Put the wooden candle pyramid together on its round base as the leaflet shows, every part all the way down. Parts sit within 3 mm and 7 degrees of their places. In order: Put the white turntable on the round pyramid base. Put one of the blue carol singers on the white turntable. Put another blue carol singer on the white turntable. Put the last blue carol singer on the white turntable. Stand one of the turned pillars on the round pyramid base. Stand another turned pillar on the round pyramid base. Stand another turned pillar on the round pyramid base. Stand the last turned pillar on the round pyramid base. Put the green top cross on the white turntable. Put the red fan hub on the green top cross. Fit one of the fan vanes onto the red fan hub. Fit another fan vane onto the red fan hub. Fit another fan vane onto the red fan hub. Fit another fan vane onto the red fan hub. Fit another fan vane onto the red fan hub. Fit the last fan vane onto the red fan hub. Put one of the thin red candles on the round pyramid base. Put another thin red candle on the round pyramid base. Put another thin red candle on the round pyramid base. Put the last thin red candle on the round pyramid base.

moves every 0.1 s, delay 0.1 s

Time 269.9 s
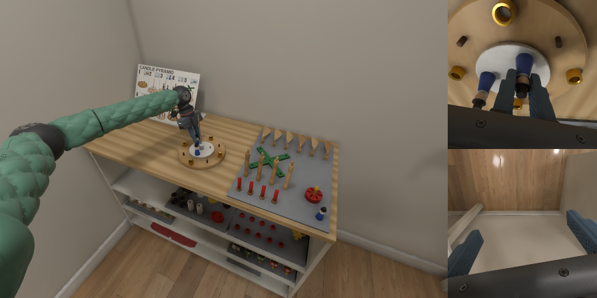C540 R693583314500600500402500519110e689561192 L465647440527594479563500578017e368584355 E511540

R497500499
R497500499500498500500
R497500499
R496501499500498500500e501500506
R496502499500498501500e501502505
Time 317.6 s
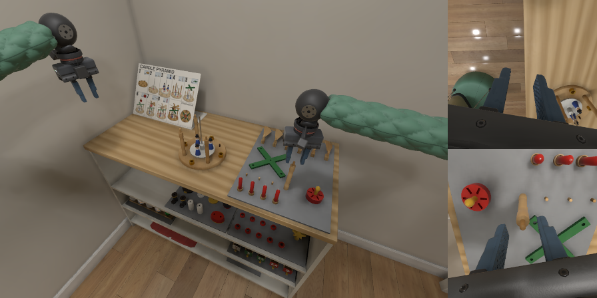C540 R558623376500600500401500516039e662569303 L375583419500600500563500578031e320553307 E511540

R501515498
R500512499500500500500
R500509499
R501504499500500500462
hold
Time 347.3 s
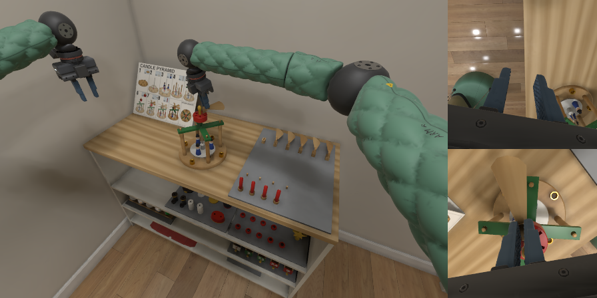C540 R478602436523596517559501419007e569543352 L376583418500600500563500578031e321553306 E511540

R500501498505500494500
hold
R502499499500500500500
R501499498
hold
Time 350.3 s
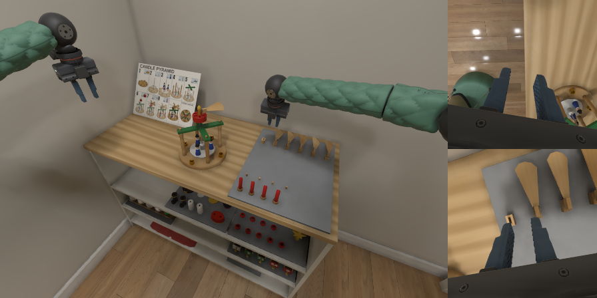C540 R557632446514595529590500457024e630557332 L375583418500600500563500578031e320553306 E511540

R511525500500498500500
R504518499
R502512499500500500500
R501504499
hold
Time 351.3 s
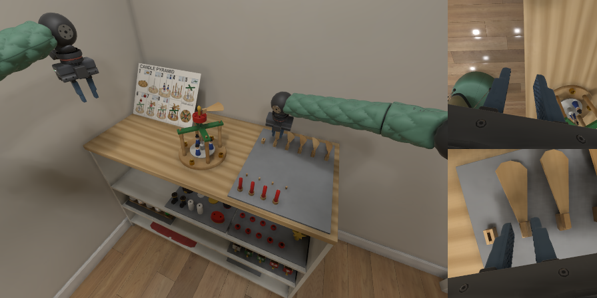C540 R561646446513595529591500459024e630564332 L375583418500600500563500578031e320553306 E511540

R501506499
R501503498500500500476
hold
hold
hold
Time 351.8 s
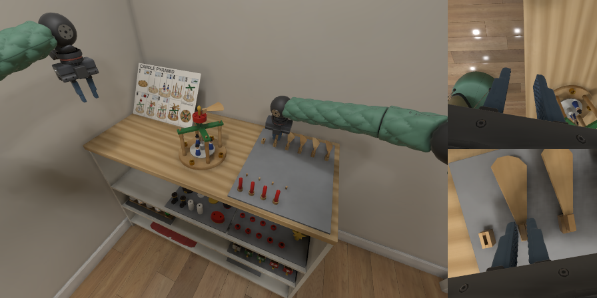C540 R561649446513595529591500459007e630565332 L375583418500600500563500578031e320553306 E511540

R501497499
R501490499e492497506
R500481499
R499468499
R496460498
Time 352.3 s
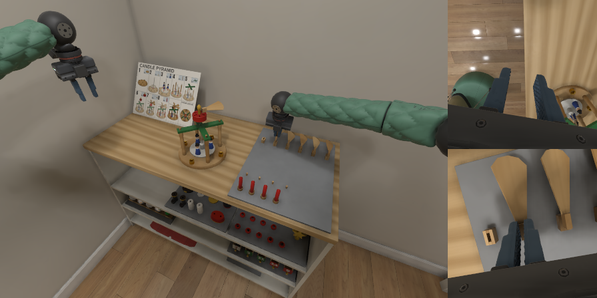C540 R561641446513595529591500459007e631560332 L375582418500600500563500578031e320553306 E511540

R486451498499497500500
R473449497498494501500e483479512
R459451497498492501500e475480515
R449461495497490501500e467486519
R443466495497490501500
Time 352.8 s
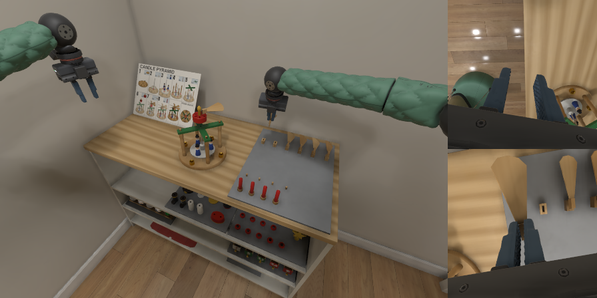C540 R544618445509596527596500471007e624549336 L375583418500600500563500578031e320553306 E511540

R442468495497490501500
R442468495497490501500e458491519
R441468494497491501500e454490519
R442469494498491501500e453493518
R442469494498490501500e451494517
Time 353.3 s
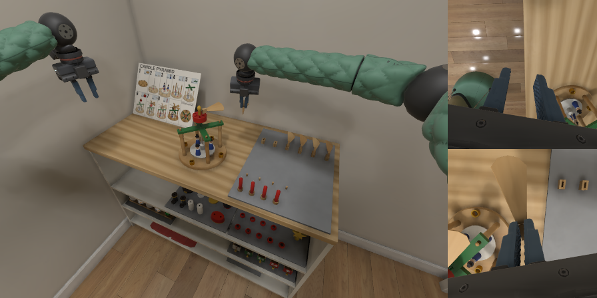C540 R511601443503597523599500488007e605541345 L375583418500600500563500578031e320553306 E511540

R443469495497490500500e446490516
R444471495497491500500
R444472494498491501500
R450480494498491500500
R458496495498491500500e453504508
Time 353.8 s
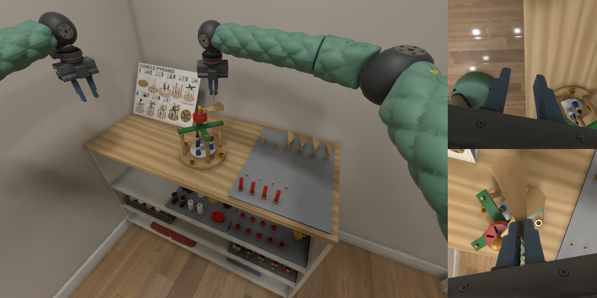C540 R481587441499598518600500506007e582536350 L376583418500600500563500578031e321553306 E511540

R466511496498492500500
R482521498499495500500
R492524498
R499519498500500501500
R501512498
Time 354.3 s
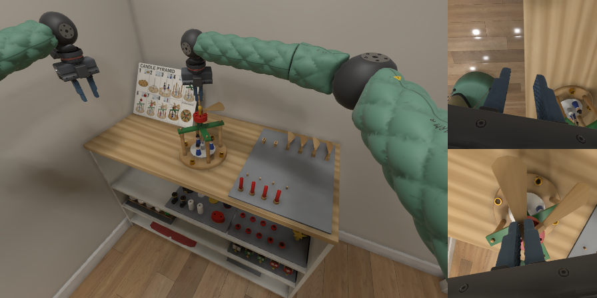C540 R471597440498599515599500514007e573541352 L376583418500600500563500578031e321553306 E511540

R501504498
R500500498
hold
hold
hold
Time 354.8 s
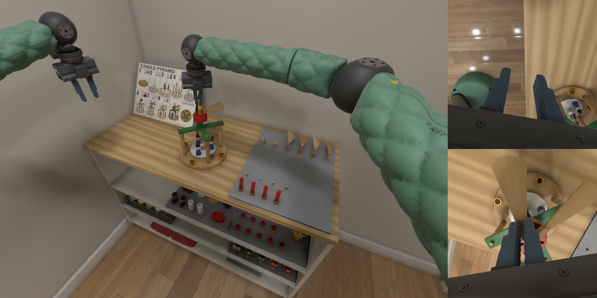C540 R471599440498599515599500514007e573543352 L376583418500600500563500578031e321553306 E511540

hold
hold
R502498498
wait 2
R501498499
hold
R501499498
R501501498501500500500
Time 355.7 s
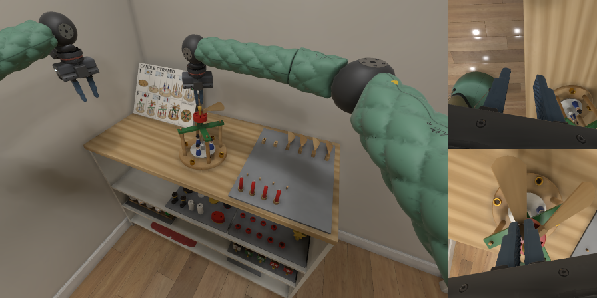C540 R471599440497599515599500514007e573543352 L376583418500600500563500578031e321553306 E511540

R501502498
R501501499
R501501501
R500501501
R501501499504501501500
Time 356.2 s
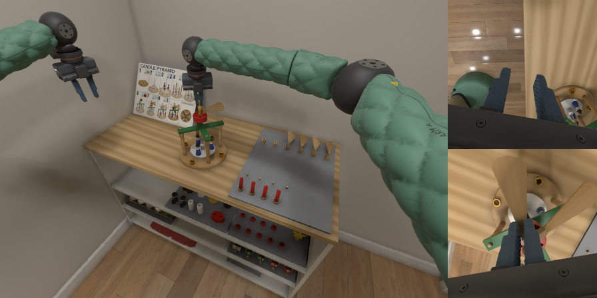C540 R471600440498599516599500514007e573544352 L376583418500600500563500578031e321553306 E511540

R502502496511502502500e508501499
R503502494514502502500e512498498
R501502494515502502500
R501503496511502501500
R500501497
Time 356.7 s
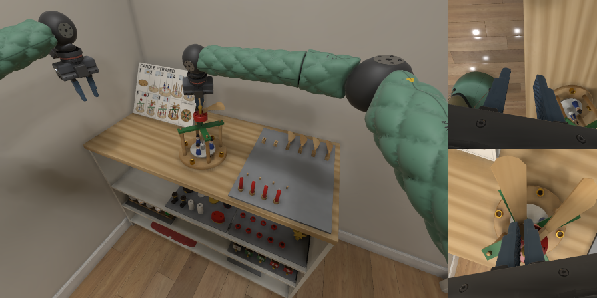C540 R471602439496593536599500511007e582541351 L376582418500600500563500578031e321553306 E511540

hold
hold
hold
hold
hold
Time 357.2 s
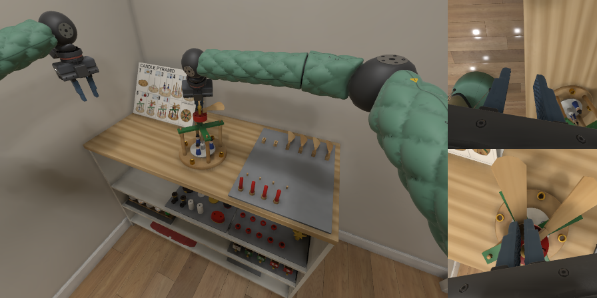C540 R471602439496592538599500510007e582541351 L376583418500600500563500578031e321553306 E511540

hold
R501499499501500500510
R501499499501500500507
hold
R501498498
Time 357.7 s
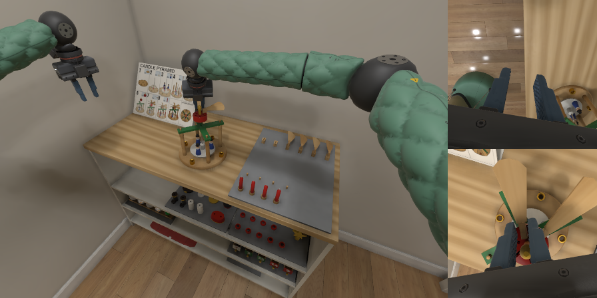C540 R471603439496592539599500510016e582541351 L376583418500600500563500578031e321553306 E511540

R501496498
R501490498
R502482499
R509477499
R520478499500502501510
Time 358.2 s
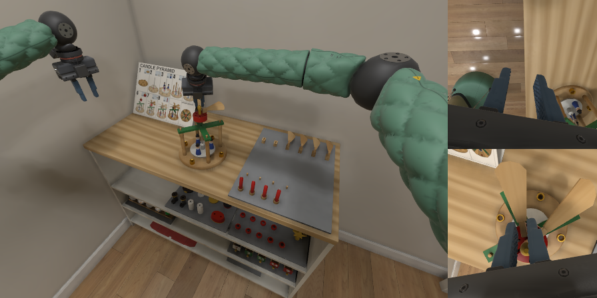C540 R472598439496592539599500510014e584538350 L376583418500600500563500578031e321553306 E511540

R535491499499504501500
R547507499499506500500e523506496
R556518500499508500500e530509493
R560520500499509500500
R564522499498509500500
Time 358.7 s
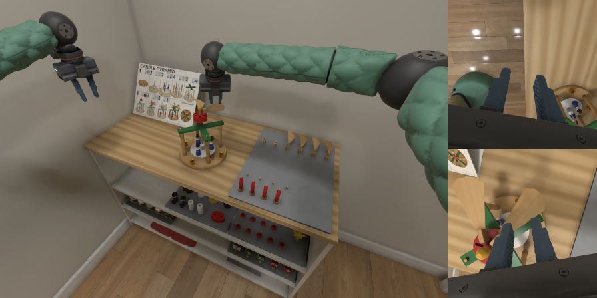C540 R495600439499593538600501499024e603540345 L376583418500600500563500578031e321553306 E511540

R561521499498509500500
R561522499499509500500e529513489
R562522499499509500500
R561520500499509500500
R561521500498509500500
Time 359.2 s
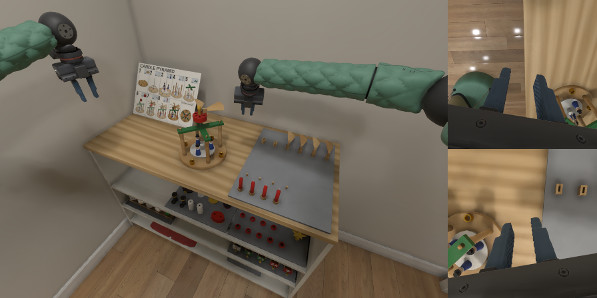C540 R528613440505594535598501482024e623546337 L375583418500600500563500578031e320553306 E511540

R563522500498509500500e523513487
R562522499499509500500 Le504501508
R561521499499509500500
R558521499499508500500
R548527499499507500500
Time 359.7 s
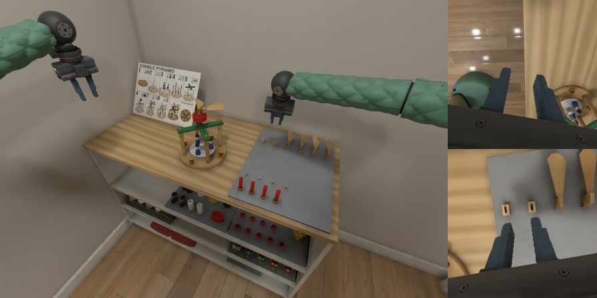C540 R561625440511595531594500466024e639551327 L375583418500600500563500578031e320553306 E511540

R534529499500506500500
R522529499500504500500
R511525499
R505518499
R502512498
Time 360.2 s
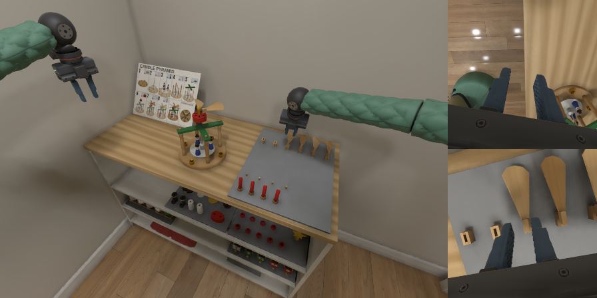C540 R575641440513595529591500459024e642559324 L375583418500600500563500578031e320553306 E511540

R501504498
R501500499
hold
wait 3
R500498499
hold
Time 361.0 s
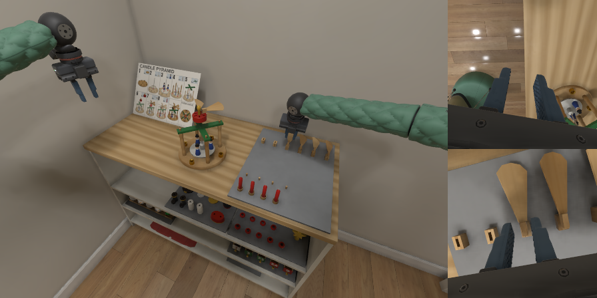C540 R575643440513595529591500459024e642560324 L375583418500600500563500578031e320553306 E511540

R500498499
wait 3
R500504498
R501509498500501499500
R501511498
R500509499500500500500
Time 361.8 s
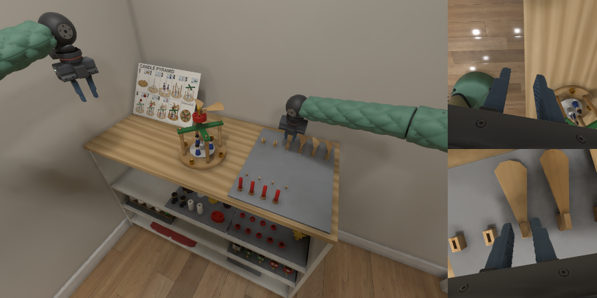C540 R575646440514595529591499459024e641562325 L375583418500600500563500578031e320553306 E511540

R500507498e491506507
R501504498500500500476
hold
hold
hold
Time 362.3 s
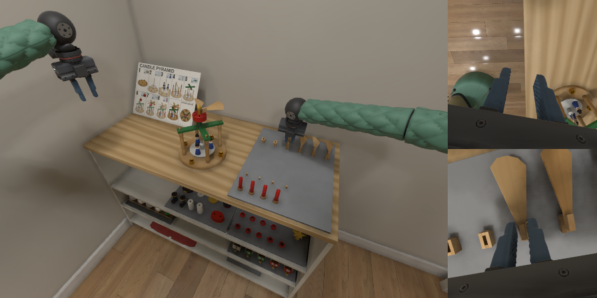C540 R575648440514595529591499459007e641562325 L375582418500600500563500578031e320553306 E511540

hold
R500499499
R500497499
R500491499
R499483499
R494475498500501501500
R486469497500503501500
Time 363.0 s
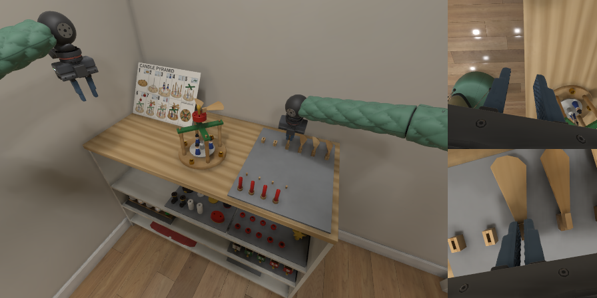C540 R574642440514595529591500458007e641559325 L375582418500600500563500578031e320553306 E511540

R471469495499510500500e478489516
R456471494498518501500e465489525 Le504500509
R448471493498523501500e458489529
R447472492497526502500
R447469492498527502500
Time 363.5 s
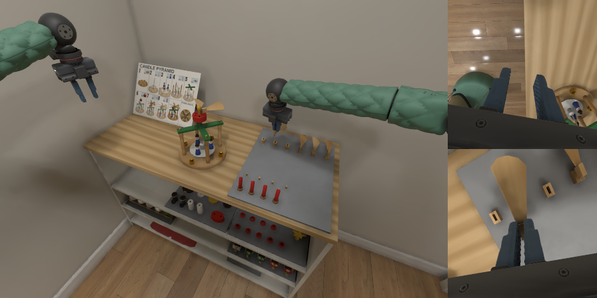C540 R551626437520596520572500430007e627551335 L375582418500600500563500578031e320553306 E511540

R448469491498527502500
R446470491498527503500e450495524
R447471492499527503500e448494523
R445470491499527503500e447494521
R445471491499527503500e448498518
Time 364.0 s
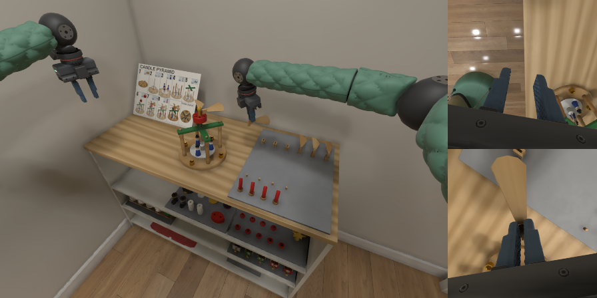C540 R521612433522597506528500404007e604547345 L375583418500600500563500578031e320553306 E511540

R445469493499527503500e448496515
R446470492500527503500e447496514
R448471492500526503500e449495511
R453474493501523503500e453498509
R460479494501519502500e457500507
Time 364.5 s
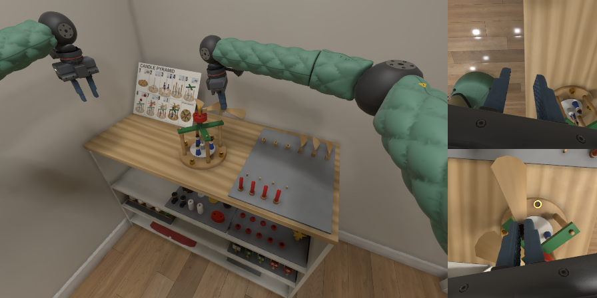C540 R492597430517598496479500402007e582543351 L376583418500600500563500578031e321553306 E511540

R466485494500516502500e460502506
R476498496501511501500e469506504
R484509497501507501500
R493512498
R498509499
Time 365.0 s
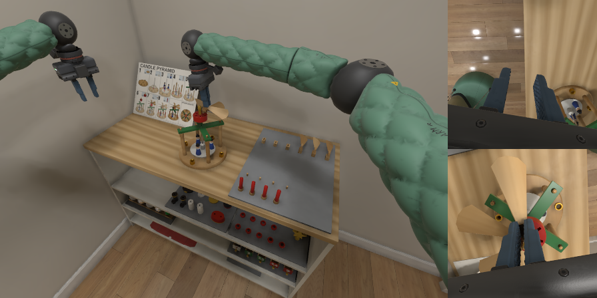C540 R480597428515599494461500408007e573544352 L376583418500600500563500578031e321553306 E511540

R500504498
R501500498
hold
hold
hold
hold
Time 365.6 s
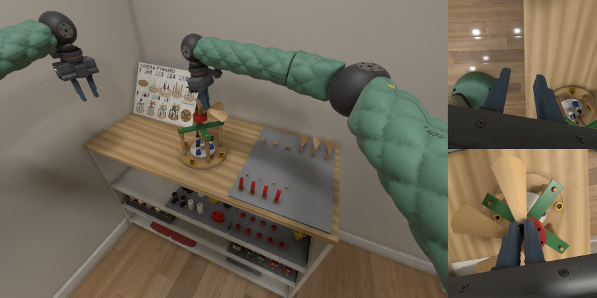C540 R480598428515599494462500408007e572545352 L376583418500600500563500578031e321553306 E511540

R502499498
hold
hold
hold
R500500498500501500500
R500501498500502500500
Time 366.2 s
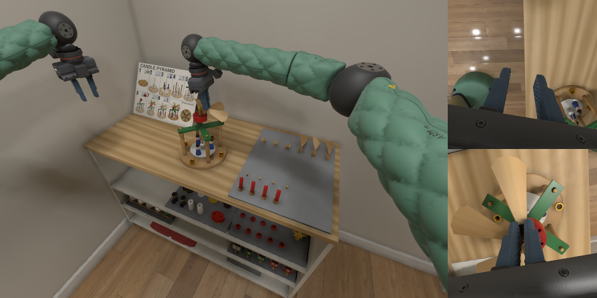C540 R480599428515599494461500408007e573545352 L376583418500600500563500578031e321553306 E511540

R501501498
R502501498
R502501498
R502501498500501499500
R500502499498501494500
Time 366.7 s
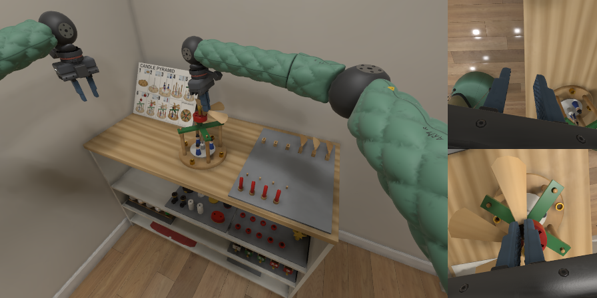C540 R480600428515599493459500409007e573546352 L376583418500600500563500578031e321553306 E511540

R497502500495500489500
R495503500494500487500e449498502
R497504499495501488500e452495501
R500502498497501492500e466497499
hold
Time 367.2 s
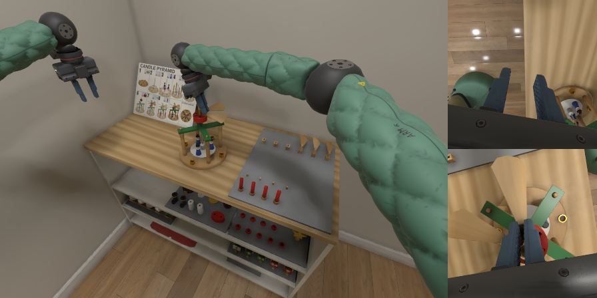C540 R479603428534593484458500409007e557543353 L376583418500600500563500578031e322553306 E511540

hold
hold
hold
hold
hold
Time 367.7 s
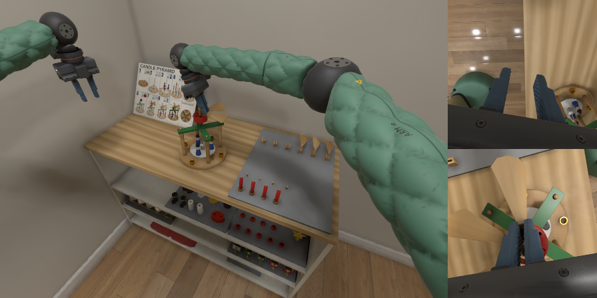C540 R479603428534593484458500409007e557543353 L376583418500600500563500578031e321553306 E511540

hold
hold
R501499499500500500510
R501499499500500500507
hold
hold
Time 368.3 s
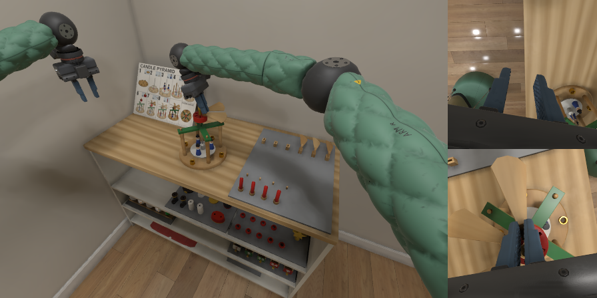C540 R479603429534593484458500409016e556543353 L376583418500600500563500578031e321553306 E511540

R501495498
R501487498
R504478498500499500500e487485498
R509470498500498501500e493476497
R519472499501494501510e504481498
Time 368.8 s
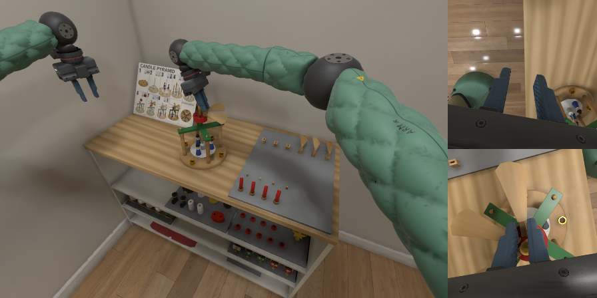C540 R480597428534593485459500409014e558535352 L376583418500600500563500578031e321553306 E511540

R532485500501486501500
R544503502500480501500
R553516503500477500500
R558524502500476500500e544509496
R558526501500476501500e546511494
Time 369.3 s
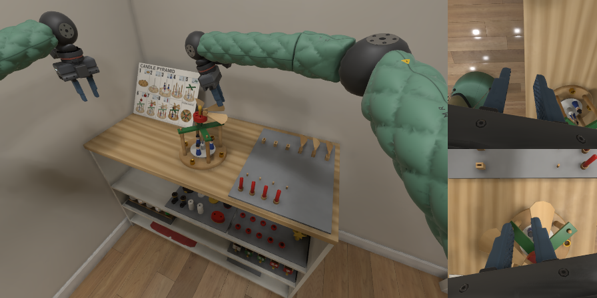C540 R501597430536593497491500400024e583532350 L376583418500600500563500578031e321553306 E511540

R556525501500477501500e544512492
R556525501500477501500e544515490
R556525502499476501500e543515488
R558526502499476501500e543515486
R556526502500476501500e542516484
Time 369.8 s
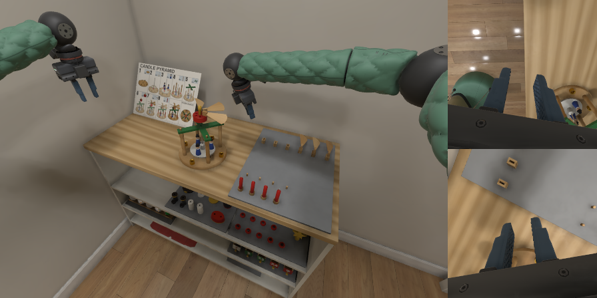C540 R531611432533594512535500406024e611536342 L376583418500600500563500578031e320553306 E511540

R557526501500476501500e542517482
R556525501500476501500e539517481
R555525501500477501500e537518480
R555526501499477501500e535520479
R553523501499477501500e530519481
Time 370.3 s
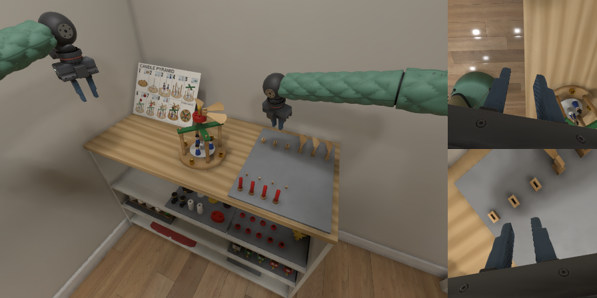C540 R562627433523594524573500432024e636543328 L375583418500600500563500578031e320553306 E511540

R549523500500480500500e526517481
R544520500500484500500
R537517500500488500500
R527512500500493501500
R519514499500497500500
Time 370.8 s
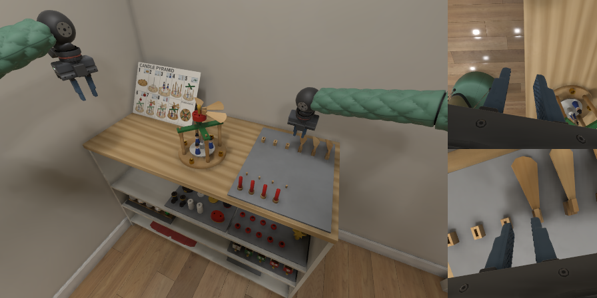C540 R585637434514595529590500457024e649549318 L375582418500600500563500578031e320553306 E511540

R510511499
R504507499
hold
hold
hold
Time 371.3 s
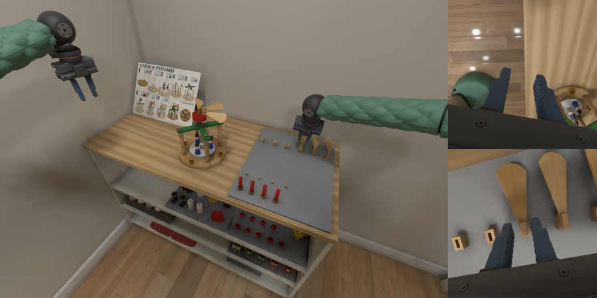C540 R589642434514595529591499459024e650551317 L375582418500600500563500578031e320553306 E511540

hold
R500504498
R500509499501499501500
R500511499
R501510498
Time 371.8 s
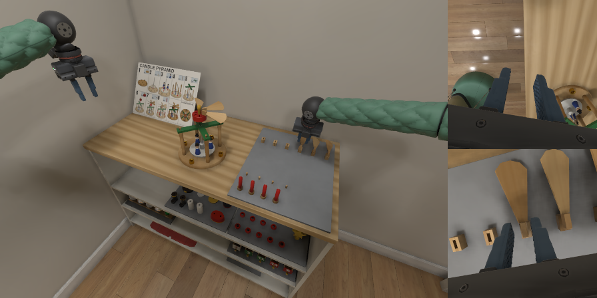C540 R589645434513595530591501459024e650553317 L375582418500600500563500578031e320553306 E511540

R500507498
R501503499500500500476
hold
R501499499
hold
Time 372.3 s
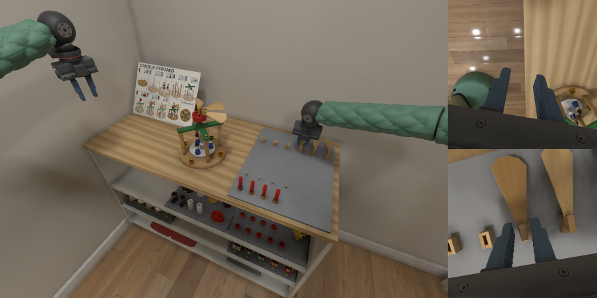C540 R589648434513595529591500459008e650554318 L375582418500600500563500578031e320553306 E511540

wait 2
R500497499
R500491499
R500482499
R500470499e496489503 Le504501508
R497462498500502500500e495483504
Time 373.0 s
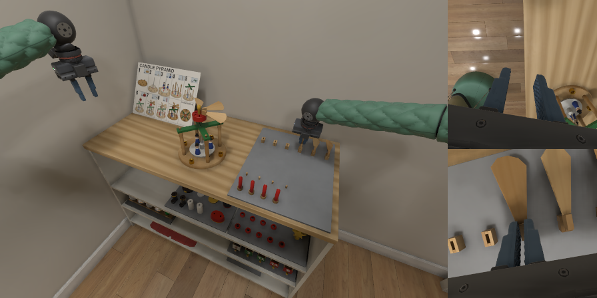C540 R588643434513595530591501459007e650551317 L375582418500600500563500578031e320553306 E511540

R488455497499510500500
R480453497499520500500
R472460496499529500500
R466468496498536501500e463487529
R460475495498538502500e458489531
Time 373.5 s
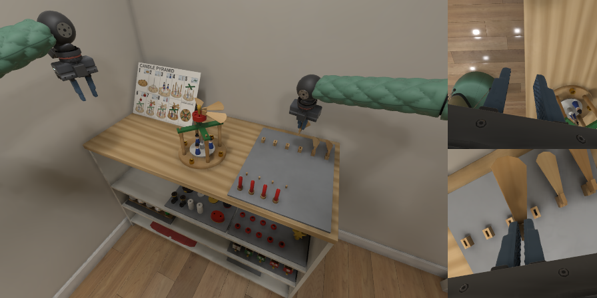C540 R578621433521595523572501431007e641540324 L375582418500600500563500578031e320552307 E511540

R457478495499538501500
R455479494499538501500
R456478494499538502500e456499527
R456480494500537502500e456499525
R454479494500537502500e455500524
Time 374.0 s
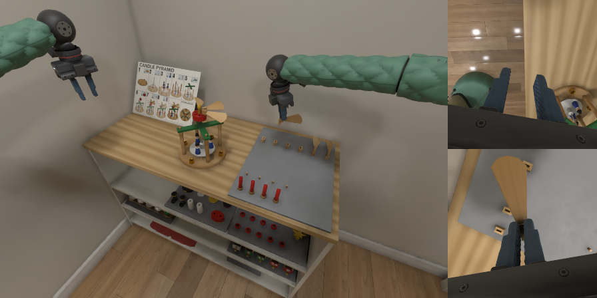C540 R554610431527596502508500400007e622535336 L375582418500600500563500578031e320552306 E511540

R453480494500538502500e455501522
R453480495501538502500
R452480495501538502500
R453480495501537502500
R452479495501538502500e460501514
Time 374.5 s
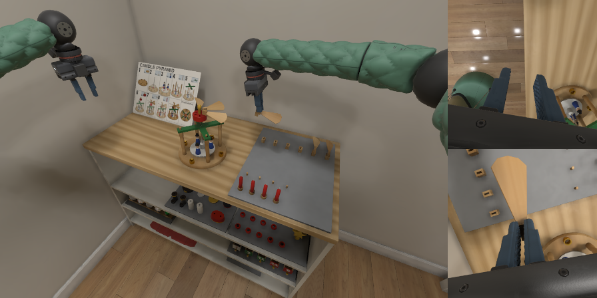C540 R528599428519597486440500420007e604534344 L375582418500600500563500578031e320552306 E511540

R453479495501538501500e461499512
R453479496502538501500e462499511
R452480497502538501500e462500510
R452479497502538501500e462498509
R452479497502538501500e464496507
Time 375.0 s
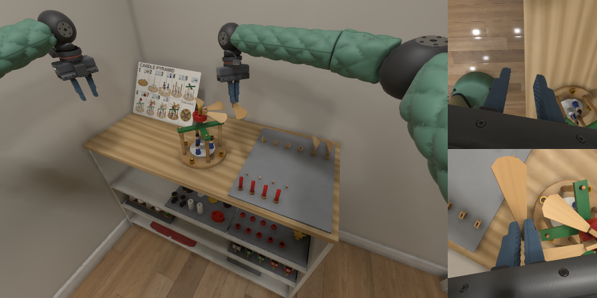C540 R501589427505598479402500480007e588530348 L376582418500600500563500578031e321552306 E511540

R454479498502538500500e463494506
R454480497502538500500
R456485497502537500500
R462490498502536500500e468497504
R469499499502534499500e472499503
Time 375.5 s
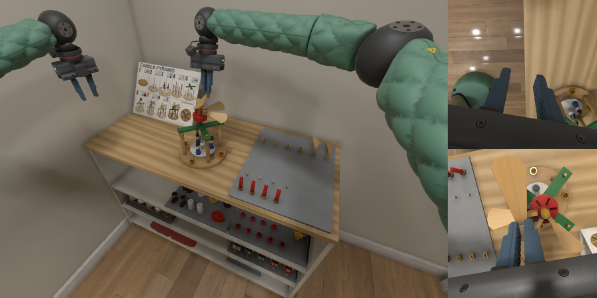C540 R476580426492598484412501548007e575524349 L376582418500600500563500578031e321552306 E511540

R477507499502529499500e477504503
R484520498501522500500e483513504
R489529499501515500500e484519505
R494531499500508500500e486522505
R498526498e487521505
